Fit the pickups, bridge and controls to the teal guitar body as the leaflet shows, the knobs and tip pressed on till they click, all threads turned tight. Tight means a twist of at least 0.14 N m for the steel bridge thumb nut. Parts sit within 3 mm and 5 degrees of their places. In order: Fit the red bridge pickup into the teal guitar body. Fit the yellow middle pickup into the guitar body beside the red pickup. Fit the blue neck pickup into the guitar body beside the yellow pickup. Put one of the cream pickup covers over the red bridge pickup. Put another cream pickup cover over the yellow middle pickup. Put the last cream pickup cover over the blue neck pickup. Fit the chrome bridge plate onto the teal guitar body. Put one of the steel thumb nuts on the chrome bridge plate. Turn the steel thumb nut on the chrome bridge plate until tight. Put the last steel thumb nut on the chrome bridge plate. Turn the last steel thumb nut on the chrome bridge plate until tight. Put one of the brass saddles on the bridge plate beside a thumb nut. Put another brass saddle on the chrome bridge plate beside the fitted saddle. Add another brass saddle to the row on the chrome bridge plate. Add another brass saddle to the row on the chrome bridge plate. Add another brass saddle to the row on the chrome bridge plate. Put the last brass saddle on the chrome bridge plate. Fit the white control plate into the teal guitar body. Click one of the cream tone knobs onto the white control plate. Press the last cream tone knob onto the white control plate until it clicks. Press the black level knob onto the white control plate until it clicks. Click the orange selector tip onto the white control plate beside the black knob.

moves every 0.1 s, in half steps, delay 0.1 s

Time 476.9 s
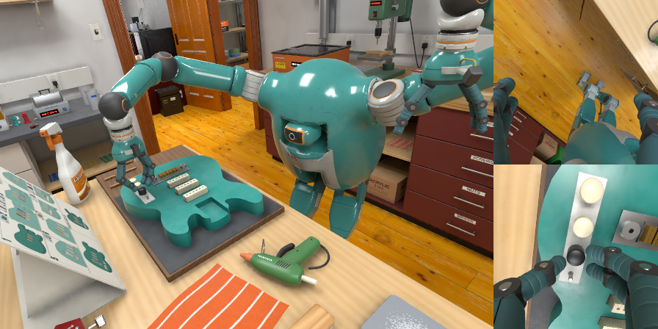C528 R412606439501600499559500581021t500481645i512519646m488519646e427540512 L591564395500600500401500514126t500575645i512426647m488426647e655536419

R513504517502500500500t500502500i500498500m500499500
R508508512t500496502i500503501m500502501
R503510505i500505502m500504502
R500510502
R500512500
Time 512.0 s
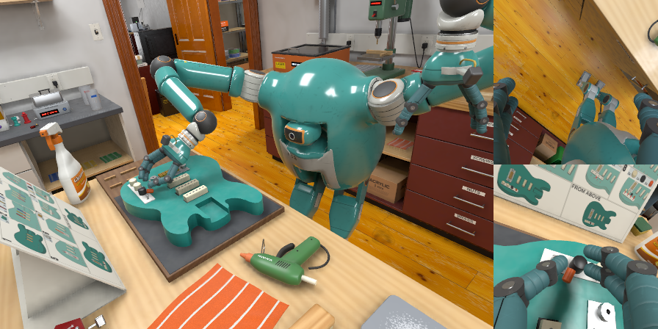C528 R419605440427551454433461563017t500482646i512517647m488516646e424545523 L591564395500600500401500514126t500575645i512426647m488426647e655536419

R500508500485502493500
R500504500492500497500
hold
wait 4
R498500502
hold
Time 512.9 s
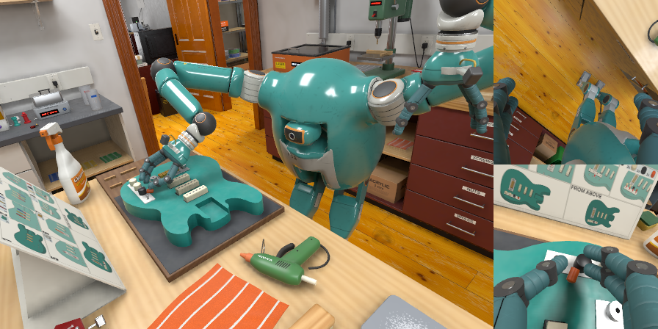C528 R419606440429550450432470567017t500482646i512517647m488516646e423547525 L591564395500600500401500514126t500575645i512426647m488426647e655536419

hold
hold
R500502500498502500500
R502506502496504499500
R502508502496506499500
R502508500494508499500
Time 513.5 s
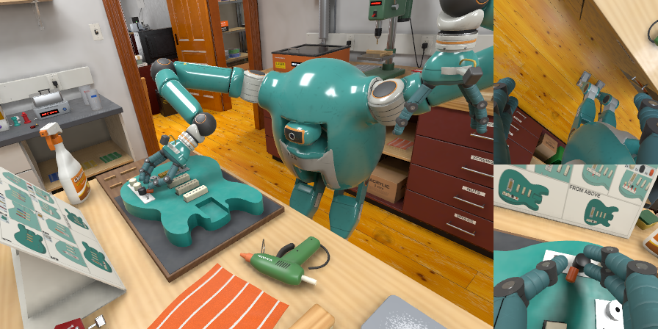C528 R419606441428549451433471568017t500482646i512517647m488516646e423548525 L591564395500600500401500514126t500575645i512426647m488426647e655536419

R502508500492510499500
R502508502494510501500
R500508502494510501500
R502510500492510501500
R502510500494508499500
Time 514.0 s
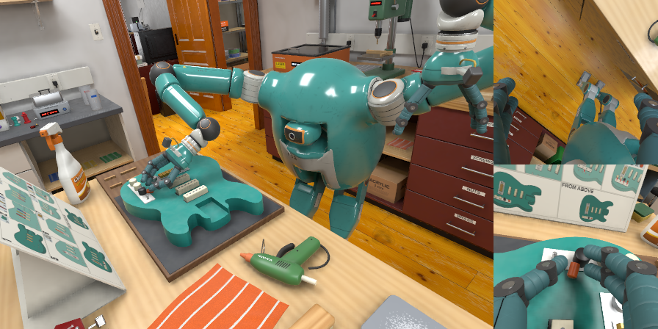C528 R419609441424547454439475576017t500482646i512517647m488516646e423550521 L591564395500600500401500514126t500575645i512426647m488426647e655536419

R500510500498504500500e502498488
R500512500
R500512500
R500512502
R500506500
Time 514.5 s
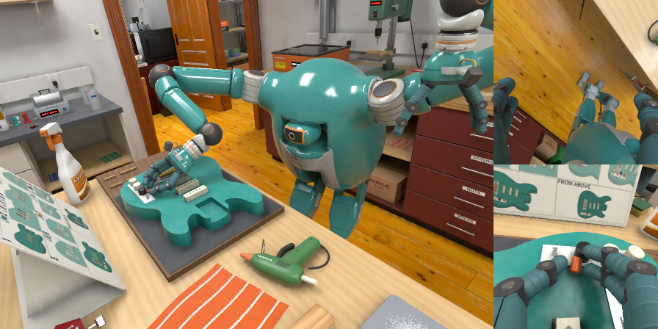C528 R419612441422546456442477578017t500482646i512517647m488516646e423551518 L591564395500600500401500514126t500575645i512426647m488426647e655536419

hold
hold
hold
R500502502504506503500
R500502502505510505500t500504500i500495499m500496500
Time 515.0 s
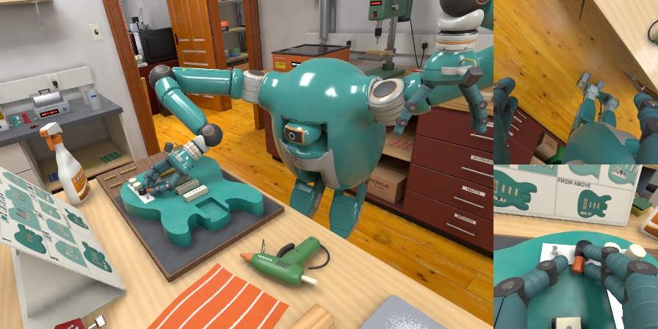C528 R419612441422545456442477579017t500483645i512517647m488516646e423551517 L591564395500600500401500514126t500575645i512426647m488426647e655536419

R500502502503508505500t500505500i500494500
Rt500505500m500495500
Rt500505500i500495500m500495500
Rt500505500i500494500m500495500
Rt500501500i500494500m500500499
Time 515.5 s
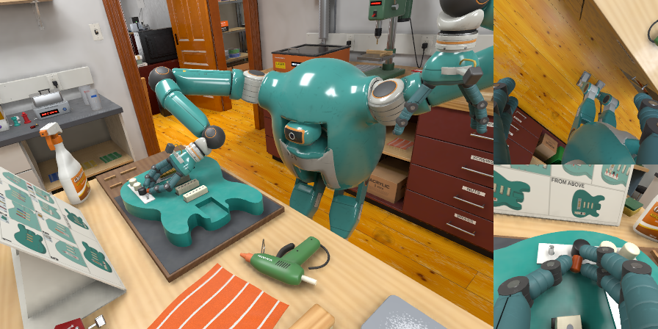C528 R419612442419544461447474581007t500488646i512512647m488512647e423552514 L591564395500600500401500514126t500575645i512426647m488426647e655536419

Rt500499499i500493499m500500499
Rt500503499i500497498m500497499
R499502496t500507498i500495497m500494499
Rt500510497i500492496m500492498
Rt500508497
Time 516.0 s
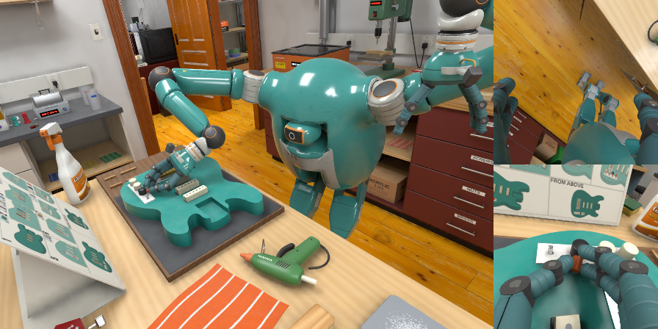C528 R419612442419544462448474581004t500490645i512511647m488512647e423552513 L591564396500600500401500514126t500575645i512426647m488426647e655536419

Rt500506497m500491497
hold
Ri500499500
hold
hold
R500496500
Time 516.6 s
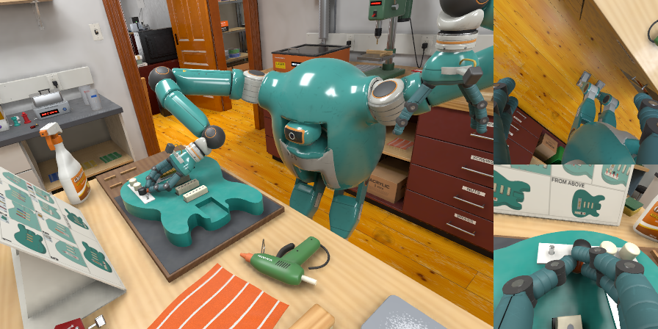C528 R419612442419544461447474581000t500492645i512504645m488512647e423552513 L591564395500600500401500514126t500575645i512426647m488426647e655536419

R500488500
R500478500t500503499i500501500
R500472500500498498500t500501500i500502501m500493497
R498474502506488489500i500503501
R493480503509478481500m500494498
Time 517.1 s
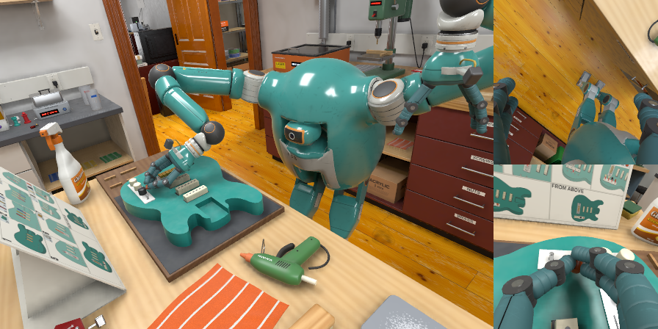C528 R419608442419544461447474581000t500491645i512504645m488511647e423550516 L591564395500600500401500514126t500575645i512426647m488426647e655536419

R495486503512472478500m500495498
R496490501512470476500
R496492499514470476500
R496490499516470478500
R496490499516470478500
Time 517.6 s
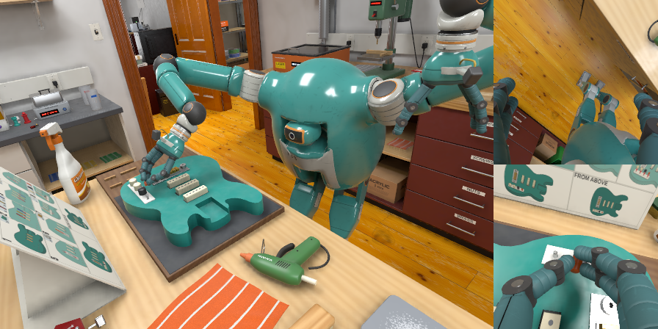C528 R419604442442564449424479561001t500490646i512506646m488511647e424545535 L591564395500600500401500514126t500575645i512426647m488426647e655536419

R496492497518470479500
R496494497520470481500
R497494495521470483500
R497496493521470483500
R499496492521468483500e501488480
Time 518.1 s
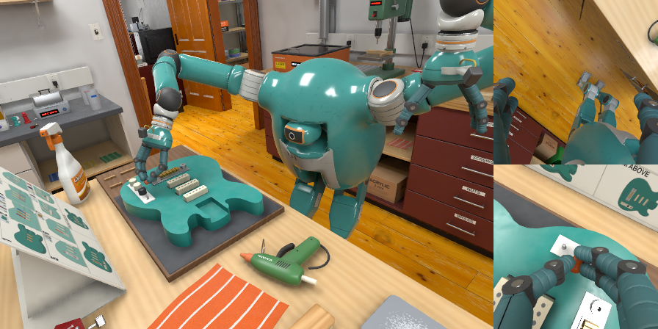C528 R419602441469580449407487534001t500490646i512506646m488511647e425543543 L591564395500600500401500514126t500575645i512426647m488426647e655536419

R499498492523468486500
R499498492524470488500
R499500492524470488500
R500500490524470490500
R502500490526470492500
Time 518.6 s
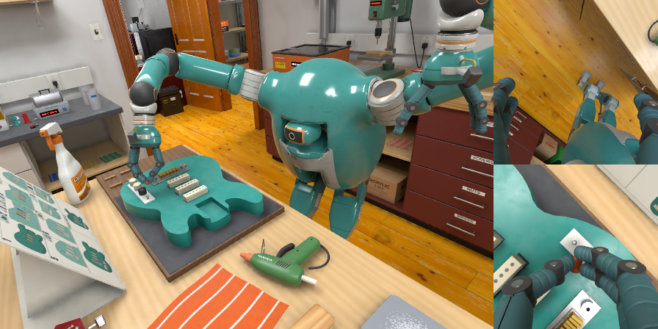C528 R419602439494592462400495504001t500490646i512506646m488511647e425541534 L591564395500600500401500514126t500575645i512426647m488426647e655536419

R502500490526470492500
R500500490525470494500
R500502490527470497500
R500502490527470499500
R502500490527470499500
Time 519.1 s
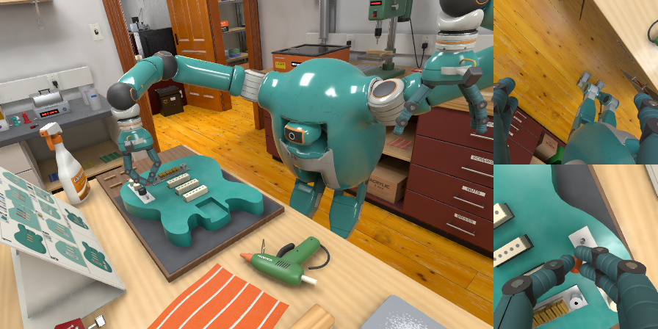C528 R419602437507599486403503475001t500490646i512506646m488511647e426541518 L591564395500600499401500514126t500575645i512426647m488426647e655536419

R502500490526470500500
R502502490526470502500
R502502490526472504500e525498435
R502502490525472506500
R502500490525470506500
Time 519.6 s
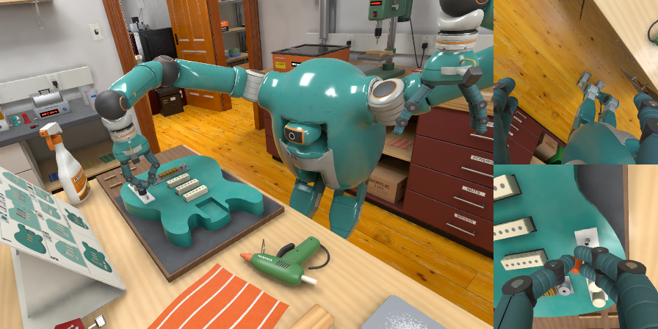C528 R419602434506599513414511451001t500490646i512506646m488511647e431542499 L591564395500600500401500514126t500575645i512426647m488426647e655536419

R504504490525470508500
R504504490525470510500
R503504492524470512500
R503504492522470512500
R503506492522470514500
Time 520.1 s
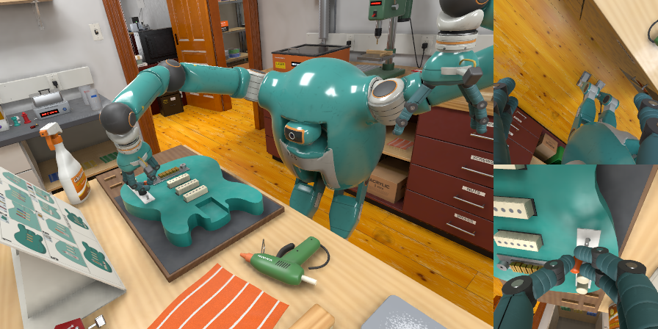C528 R419603433490593535430519431001t500490646i512506646m488511647e439544484 L591564395500600500401500514126t500575645i512426647m488426647e655536419

R503508492522472516500
R503508494520472516500
R503508496518474515500
R503508496514478513500
R502508498509486508500
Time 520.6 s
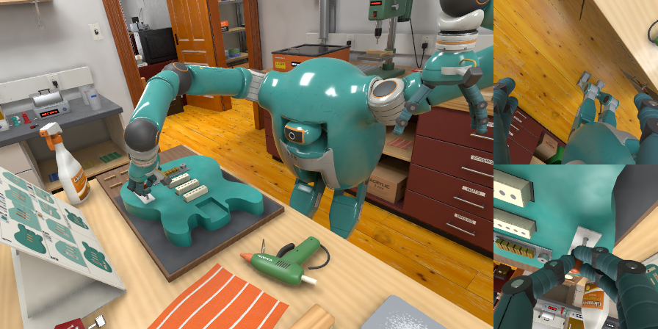C528 R419605431467582547447525419001t500490646i512506646m488511647e445545477 L591564395500600500401500514126t500575645i512426647m488426647e655536419

R502508498503492505500
R500506500502496502500
hold
hold
hold
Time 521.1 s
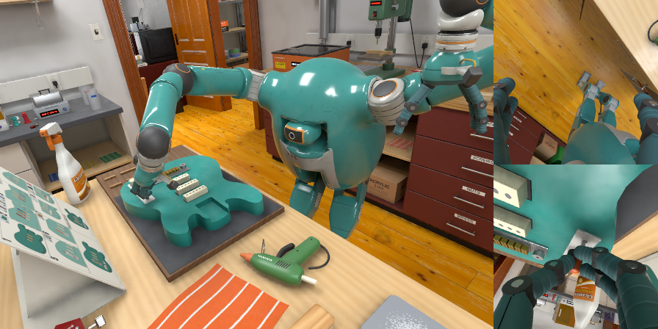C528 R419606431460578547452526416001t500490646i512506646m488511647e446545475 L591564395500600500401500514126t500575645i512426647m488426647e655536419

R501504494505500497500
R502508490507500495500
R503510494505500497500
R502510498
hold
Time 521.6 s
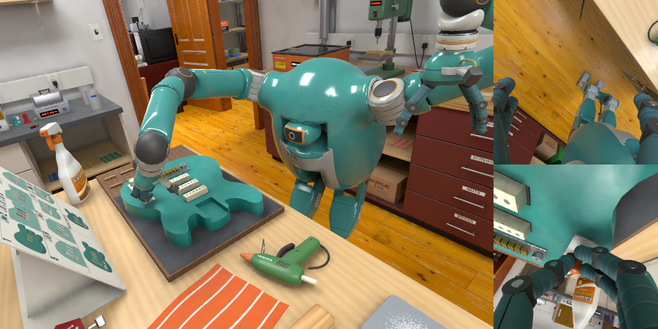C528 R420608430461577550453530417001t500490646i512506646m488511647e447547473 L591564395500600500401500514126t500575645i512426647m488426647e655536419

hold
hold
R500502500
R498502500500500498500
R498504500
R500504500500500498500
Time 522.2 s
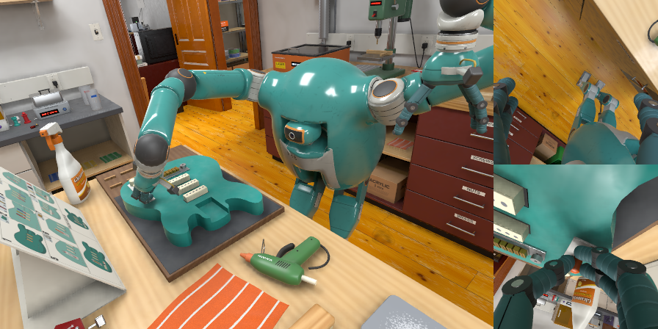C528 R420609430462578550453531417001t500490646i512506646m488511647e447548473 L591564395500600500401500514126t500575645i512426647m488426647e655536419

R500504500
R500502500
R500504500t500503499i500499500m500498500
Rt500503499m500499500
R500502500t500502499
